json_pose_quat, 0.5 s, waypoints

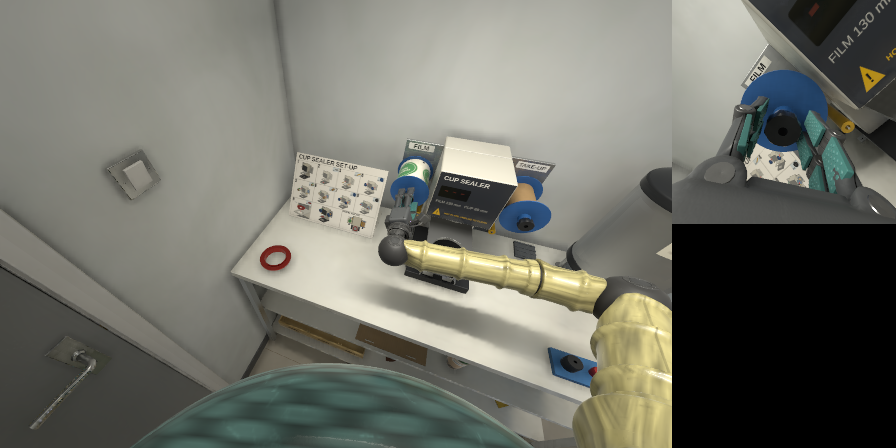R 788 -189 301, 96 -28 0, -11 -38 -92, 50. Base. Camera 131 6 841, 70 5 -72, 7 -100 0
{"arm": {"position": [0.788, -0.189, 0.301], "rotation": [0.302, -0.526, 0.470, -0.641], "gripper": 0.050}, "base": [0.000, 0.000, 0.000]}

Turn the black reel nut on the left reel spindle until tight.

{"arm": {"position": [0.789, -0.187, 0.300], "rotation": [-0.018, -0.680, 0.186, -0.709], "gripper": 0.054}}
